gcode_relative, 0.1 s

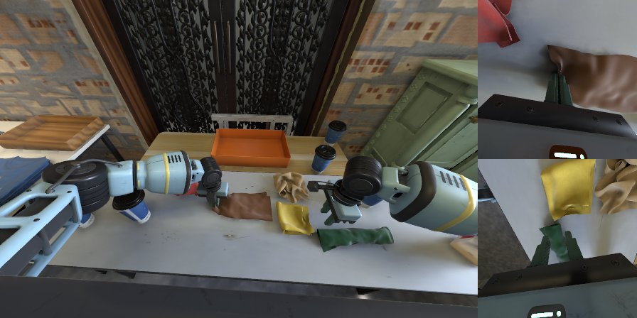R 409 -268 134, 0 0 -100, 100 -1 0, 30. L 503 121 19, 0 0 -100, -3 -100 0, 2. Base. Head 3 45. Camera 160 4 630, 71 4 -71, 5 -100 0

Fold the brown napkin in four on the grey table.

T2 G91 G1 X0.6 Y1.2 Z-0.1 A0.0 B0.0 C0.0 S21.8
